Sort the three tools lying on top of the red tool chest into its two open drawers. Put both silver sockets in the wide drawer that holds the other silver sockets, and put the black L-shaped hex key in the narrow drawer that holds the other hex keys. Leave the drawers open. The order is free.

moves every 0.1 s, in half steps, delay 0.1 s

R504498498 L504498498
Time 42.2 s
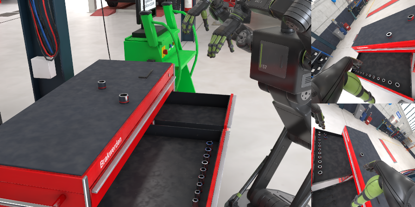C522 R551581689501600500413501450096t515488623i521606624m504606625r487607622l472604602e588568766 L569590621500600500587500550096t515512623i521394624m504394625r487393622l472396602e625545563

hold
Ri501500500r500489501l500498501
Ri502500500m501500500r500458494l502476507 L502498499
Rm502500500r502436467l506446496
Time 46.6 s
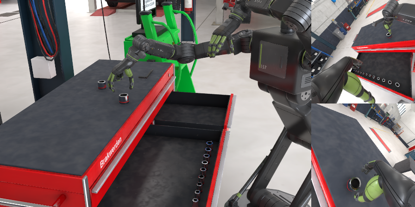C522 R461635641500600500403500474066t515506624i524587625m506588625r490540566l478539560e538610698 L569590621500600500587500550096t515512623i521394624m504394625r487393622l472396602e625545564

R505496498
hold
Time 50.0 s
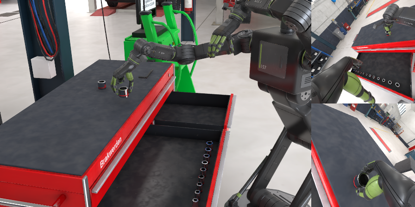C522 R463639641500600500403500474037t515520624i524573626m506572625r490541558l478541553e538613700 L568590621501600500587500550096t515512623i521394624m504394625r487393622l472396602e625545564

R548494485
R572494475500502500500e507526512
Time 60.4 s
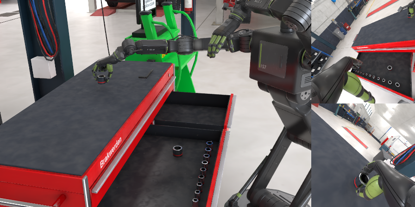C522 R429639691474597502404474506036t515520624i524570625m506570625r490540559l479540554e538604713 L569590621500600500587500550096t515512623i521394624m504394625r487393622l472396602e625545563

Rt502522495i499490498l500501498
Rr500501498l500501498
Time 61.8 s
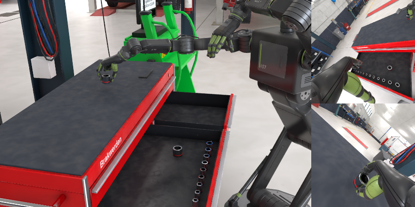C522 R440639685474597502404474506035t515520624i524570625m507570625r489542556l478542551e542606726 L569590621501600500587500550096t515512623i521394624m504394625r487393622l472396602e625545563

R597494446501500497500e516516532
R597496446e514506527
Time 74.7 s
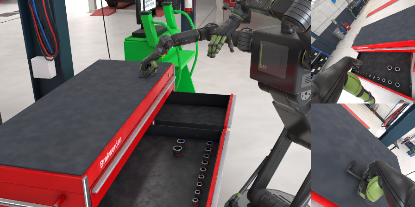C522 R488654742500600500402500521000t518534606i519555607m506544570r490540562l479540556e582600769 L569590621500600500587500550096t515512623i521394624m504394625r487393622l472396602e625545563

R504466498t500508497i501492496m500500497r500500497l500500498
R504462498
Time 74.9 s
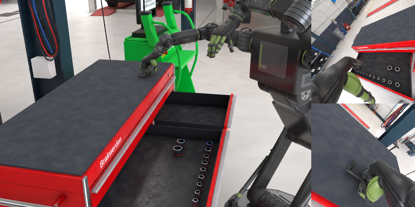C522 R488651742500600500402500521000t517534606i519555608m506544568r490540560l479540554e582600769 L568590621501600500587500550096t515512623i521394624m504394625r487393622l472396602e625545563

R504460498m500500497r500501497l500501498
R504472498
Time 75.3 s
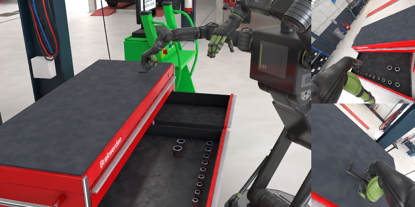C522 R488645742500600500402500521000t517535607i519555608m506544565r490541557l479541552e582600769 L569590620500600500587500550096t515512623i521394624m504394625r487393622l472396602e625545563

Rm500501498r499501499l500501499
R505496498
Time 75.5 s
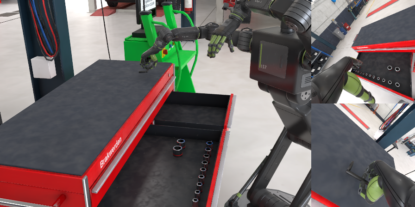C522 R488645742500600500402500521000t517535606i519555608m506544564r490541557l478541551e582600769 L569590621500600500587500550096t515512623i521394624m504394625r487393622l472396602e625545563

R523494497500508500500
R546494495500516500500r500502499e528516509
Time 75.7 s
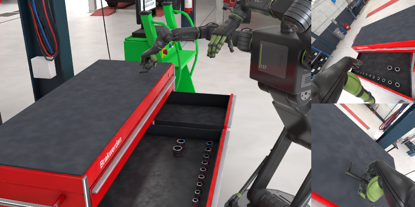C522 R489645741500600500402500521000t517535606i520555608m506545563r490542557l478542551e583600770 L568590621501600500587500550096t515512623i521394624m504394625r487393622l472396602e625545563

R573496492500526500500e542516516
R589496489500532500500e549512518
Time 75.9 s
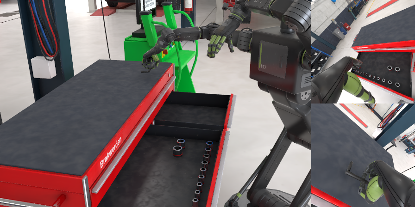C522 R494645741500600500404500529000t517535606i520555608m506545563r490543556l478542551e588602771 L568590621501600500587500550096t515512623i521394624m504394625r487393622l472396602e625545563

R598496489500536500500e550514515
R600496489499538498500e544514511
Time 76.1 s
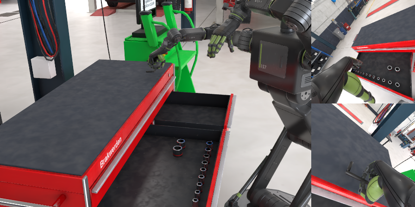C522 R504645740499600500409499541000t517535606i520555608m506545563r490543556l478542551e593603773 L569590621501600500587500550096t515512623i521394624m504394625r487393622l472396602e625545563

R600500489499538498500e541508508
R598508489501538497500e538512507
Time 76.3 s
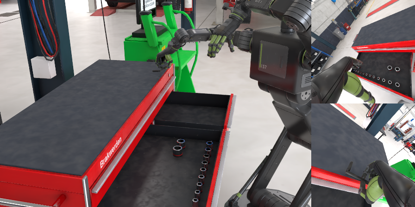C522 R515644739499600500415499553000t517535607i520555608m506545563r490543556l478542551e598604774 L569590621500600500587500550096t515512623i521394624m504394625r487393622l472396602e625545563

R594526489501536497500
R586548491501534497500
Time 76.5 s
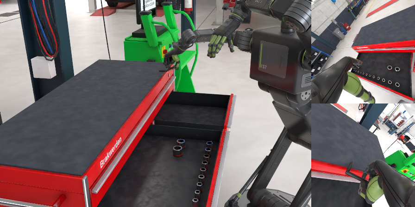C522 R525646738499600500424499564000t517535606i520555608m506545563r490543556l478542551e602606775 L569590621500600500587500550096t515512623i521394624m504394625r487393622l472396602e625545563

R567574494501530497500
R548592494499524498500e502498499
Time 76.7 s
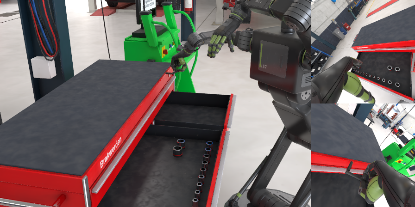C522 R534652738499600500432499573000t517535607i520555608m506545563r490543556l478542551e604605775 L569590621500600500587500550096t515512623i521394624m504394625r487393622l472396602e625545563

R533600496500518500500e488494499
R524600496502514499500e465484496
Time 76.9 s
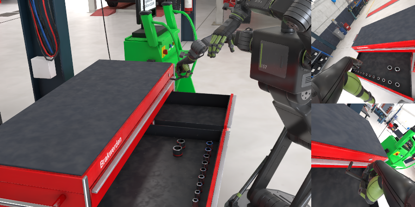C522 R538663737500600500438500579000t517535607i520555608m506545563r490543556l478542551e603605775 L569590621500600500587500550096t515512623i521394624m504394625r487393622l472396602e625545563

R521602497502514499500e440466492
R521602497500514500500e420466483
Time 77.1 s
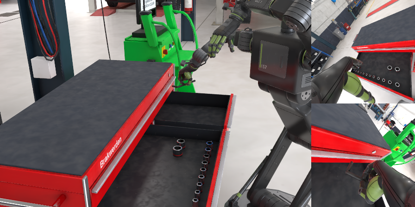C522 R541675737500600500442500582000t517535606i520555608m506545563r490543556l478542551e597601774 L569590621500600500587500550096t515512623i521394624m504394625r487393622l472396602e625545563

R521600497500512500500e409478472
R518600496501512502500t502507497e403500464
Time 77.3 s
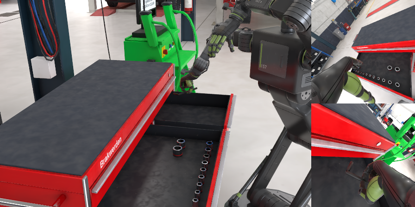C522 R543686737500600500447500584000t517535607i520555608m506545563r490543556l478542551e587599771 L569590621500600500587500550096t515512623i521394624m504394625r487393622l472396602e625545563

R514600498501510502500e406518456
R512600497500508500500e416532449
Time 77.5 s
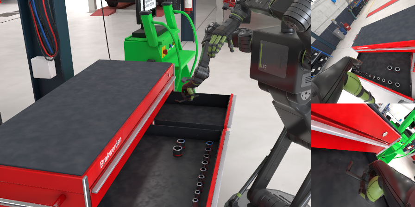C522 R545698737500600500450500587000t517535607i520555608m506545563r490543556l478542551e577600766 L569590621500600500587500550096t515512623i521394624m504394625r487393622l472396602e625545563

R508588499e436540454
R504572498e455540463
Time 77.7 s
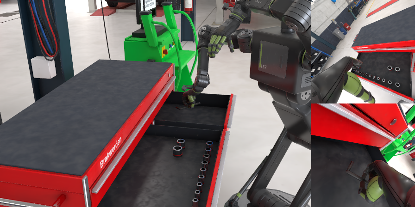C522 R546709737500600500452500588000t518535607i520555608m506545563r490543556l478542551e569605761 L569590621500600500587500550096t515512623i521394624m504394625r487393622l472396602e625545563

R502550499e473532475
R501530497e486524484
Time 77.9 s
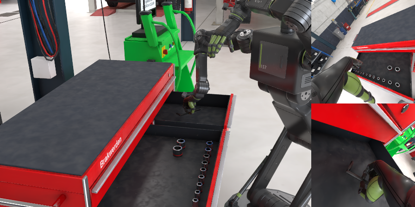C522 R546717737500600500452500588000t518535607i520555608m506545563r490543556l478542551e566608758 L569590621500600500587500550096t515512623i521394624m504394625r487393622l472396602e625545563

R502520499e491516489
R503516501
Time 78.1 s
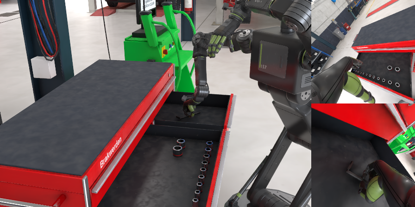C522 R546720737500600500453500588000t518535607i520555608m506545563r490543556l478542551e565610756 L569590621500600500587500550096t515512623i521394624m504394625r487393622l472396602e625545563

R502508499
hold
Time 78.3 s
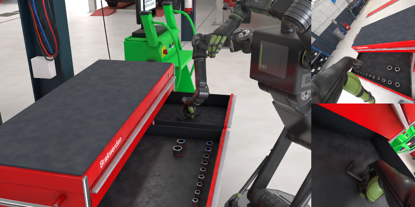C522 R546721737500600500452500588000t518534606i520555607m506545563r490543556l478542551e564611756 L569590620500600500587500550096t515512623i521394624m504394625r487393622l472396602e625545563

hold
Rt501506497i500495497
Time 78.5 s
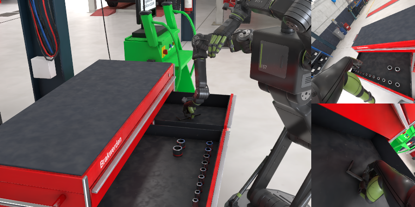C522 R546721737500600500452500588001t518534606i520555607m506545563r490543556l478542551e564611756 L569590621500600500587500550096t515512623i521394624m504394625r487393622l472396602e625545563

R502502499t500502499i500498499
Rt500499500i500501500
Rt500496501i500503500
Rt500494501i500505500
Rt500491500i499513501m500499505r500498504l501498503
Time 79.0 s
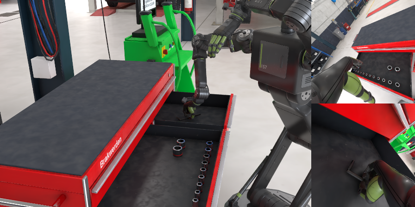C522 R546721737500600500452500588003t517533606i519557607m506545563r490543556l478542551e564611756 L569590621500600500587500550096t515512623i521394624m504394625r487393622l472396602e625545563

Rt500489501i498514501m500498507r500499503l500499503
Rt500489502i498513501m500499509r500498507l501498505
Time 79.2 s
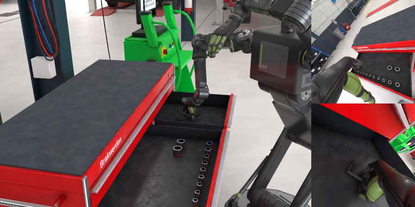C522 R546722737500600500452500588010t517529605i519563607m506544565r490542558l478541552e564611756 L569590621500600500587500550096t515512623i521394624m504394625r487393622l472396602e625545563

R503496501t500492502i498509501m500500506r500500504l500499503
R504478500t500499502i498502501m500501505r500499506l501498505
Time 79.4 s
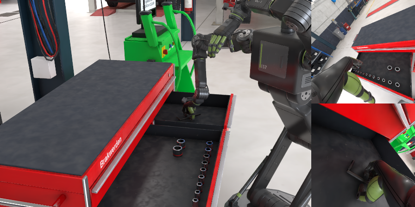C522 R546721737500600500452500588019t517523606i518571607m506543571r490541561l478540555e564611756 L569590621500600500587500550096t515512623i521394624m504394625r487393622l472396602e625545563

R504456498t500499500i499500500r500500502l500500502
R502428499t499499502i499501502r500500502l500500502
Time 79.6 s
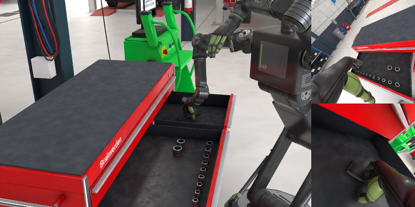C522 R546719737500600500453500588022t517521607i517573608m506543573r490541564l479539558e566608758 L568590621501600500587500550096t515512623i521394624m504394625r487393622l472396602e625545563

R504408498t498493505i499507506r500500501l500500501
R504398498t498489508i499509507
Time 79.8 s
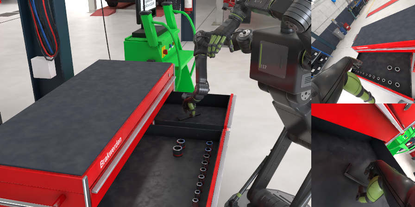C522 R546710737500600500453500588023t517520608i516573609m506544574r490541565l478539558e572603763 L568590621501600500587500550096t515512623i521394624m504394625r487393622l472396602e625545563

R504396498500502500500i499510506r500499501
R504398500t498494504
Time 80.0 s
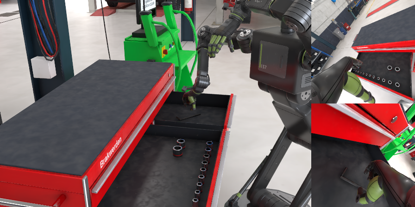C522 R546699737500600500453500588033t515514613i515580614m506544574r490541565l478539559e579598767 L569590621500600500587500550096t515512623i521394624m504394625r487393622l472396602e625545563

R504406500t500497501
R502424499t499499500
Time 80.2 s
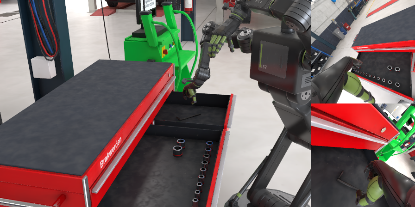C522 R546689737500600500453500588039t514510615i515584616m506544574r490540566l478539559e585595770 L569590621500600500587500550096t515512623i521394624m504394625r487393622l472396602e625545563

R501446497t501500500e537492514
R502472499
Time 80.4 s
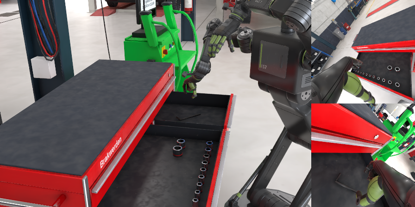C522 R546681737500600500453500588040t515509615i515584616m506544574r490540566l478539559e589594772 L569590621500600500587500550096t515512623i521394624m504394625r487393622l472396602e625545563

R502490499
hold
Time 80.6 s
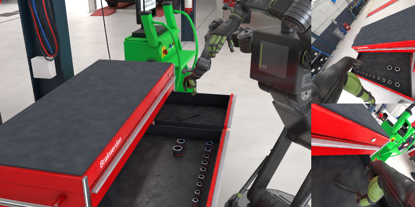C522 R546679737500600500453500588039t515510615i515584616m506544574r490540566l478539559e590594772 L569590621500600500587500550096t515512623i521394624m504394625r487393622l472396602e625545563

hold
hold
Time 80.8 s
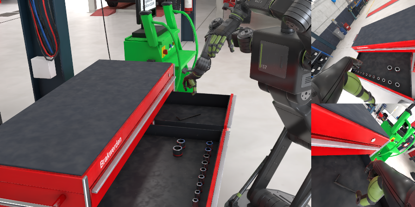C522 R546679737500600500453500588039t515510615i515584616m506544574r490540566l478539559e590594772 L569590621500600500587500550096t515512623i521394624m504394625r487393622l472396602e625545563

hold
hold
